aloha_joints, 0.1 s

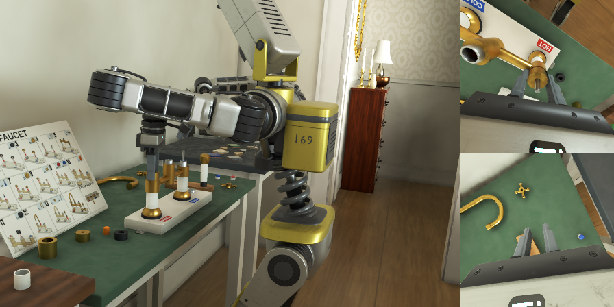R joints 120 73 -122 105 -102 68 49, 488 -400 183, 41 -11 -91, -26 -97 0, 24. L joints 102 32 -101 119 -83 81 -78, 350 84 154, 0 0 -100, -29 96 0, 36. Torso joints 402. Base. Camera -290 1269 502, 32 -92 -20, -94 -34 6
[1.780, 0.566, -1.768, 2.077, -1.454, 1.414, -1.364, 0.33, 2.089, 1.272, -2.130, 1.839, -1.773, 1.179, 0.863, 0.22, 0.402, 0.000, 0.000, 0.000]

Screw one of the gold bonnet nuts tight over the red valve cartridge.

[1.779, 0.564, -1.768, 2.079, -1.455, 1.414, -1.377, 0.49, 2.090, 1.272, -2.130, 1.839, -1.774, 1.179, 0.864, 0.22, 0.402, 0.000, 0.000, 0.000]
